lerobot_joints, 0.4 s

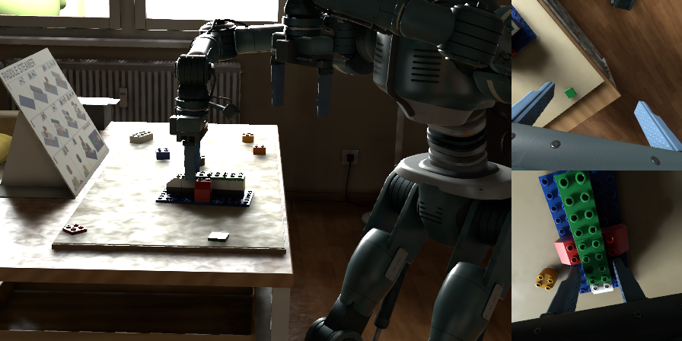R joints 81 52 -89 101 -97 85 -88, 466 -251 69, 0 -1 -100, 68 73 0, 45. L joints 101 22 -81 93 -79 102 -107, 445 57 255, 0 0 -100, 0 100 0, 110. Torso joints 380. Base. Camera 1402 1174 520, -59 -77 -25, -79 61 2
{"right_j1.pos": 81.4, "right_j2.pos": 52.1, "right_j3.pos": -89.2, "right_j4.pos": 100.8, "right_j5.pos": -96.7, "right_j6.pos": 85.3, "right_j7.pos": -88.3, "right_grip.pos": 41, "left_j1.pos": 101.0, "left_j2.pos": 22.5, "left_j3.pos": -81.0, "left_j4.pos": 93.0, "left_j5.pos": -78.9, "left_j6.pos": 102.5, "left_j7.pos": -107.5, "left_grip.pos": 100, "t1.pos": 380.2, "forward.pos": 0.0, "left.pos": 0.0, "turn_left.pos": 0.0}

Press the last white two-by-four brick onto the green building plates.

{"right_j1.pos": 83.1, "right_j2.pos": 53.4, "right_j3.pos": -87.9, "right_j4.pos": 101.8, "right_j5.pos": -94.9, "right_j6.pos": 87.5, "right_j7.pos": -87.9, "right_grip.pos": 41, "left_j1.pos": 100.9, "left_j2.pos": 22.5, "left_j3.pos": -81.0, "left_j4.pos": 93.1, "left_j5.pos": -79.0, "left_j6.pos": 102.4, "left_j7.pos": -107.4, "left_grip.pos": 100, "t1.pos": 380.3, "forward.pos": 0.0, "left.pos": 0.0, "turn_left.pos": 0.0}
